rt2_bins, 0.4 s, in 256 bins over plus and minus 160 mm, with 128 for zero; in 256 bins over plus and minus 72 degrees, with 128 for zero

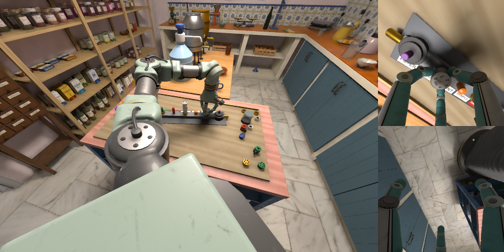R 396 -381 268, 0 0 -100, 0 100 0, 142, tips 0 -82 147, 71 41 147, -71 41 147. L 431 515 72, 0 0 -100, -79 -61 0, 34, tips 0 25 147, 21 -13 146, -22 -13 146. Base. Head 61 48. Camera 64 70 570, 32 59 -74, 87 -48 0

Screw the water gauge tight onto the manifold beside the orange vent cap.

0 128 128 128 128 128 128 0 128 128 128 128 128 128 128 128 128 128 128 128 128 128 155 179 128 138 130 137 121 131 119 121 131 128 128 128 128 128
